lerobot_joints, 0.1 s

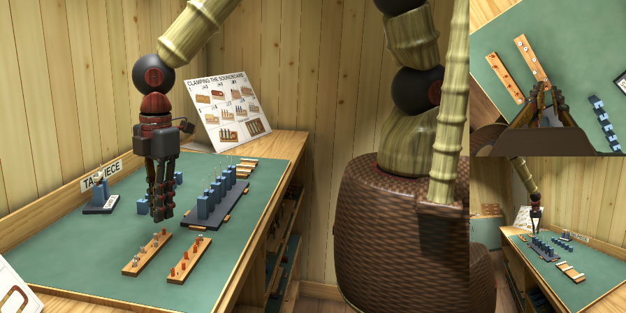R joints -38 20 30 87 1 42 -36, 501 374 84, 1 2 -100, 96 -28 0, 15. Torso joints 267. Camera 15 1031 444, 41 -87 -29, -90 -43 0
{"j1.pos": -38.1, "j2.pos": 20.4, "j3.pos": 29.9, "j4.pos": 86.6, "j5.pos": 1.0, "j6.pos": 41.8, "j7.pos": -36.4, "grip.pos": 12, "t1.pos": 266.8}

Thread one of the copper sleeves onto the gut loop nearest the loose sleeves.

{"j1.pos": -38.3, "j2.pos": 21.9, "j3.pos": 30.4, "j4.pos": 85.9, "j5.pos": 0.6, "j6.pos": 40.8, "j7.pos": -44.9, "grip.pos": 12, "t1.pos": 266.8}
